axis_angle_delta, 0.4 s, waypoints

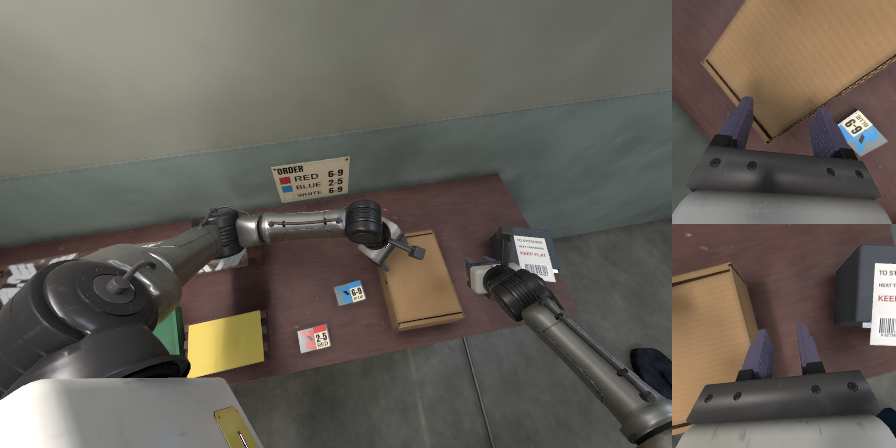R 621 10 133, 44 43 -79, 80 -59 13, 31. L 489 172 120, 35 -33 -88, -94 -16 -31, 70. Base. Camera 202 50 778, 31 37 -88, 77 -64 0

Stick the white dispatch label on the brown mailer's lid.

right position: 1.5 -2.5 -0.2; rotation: 0.56 0.43 -0.71 18.0; gripper: 2.6
left position: 1.9 -0.3 0.8; rotation: -0.64 0.77 -0.03 5.2; gripper: 1.2
base: 0.0 0.0 0.0
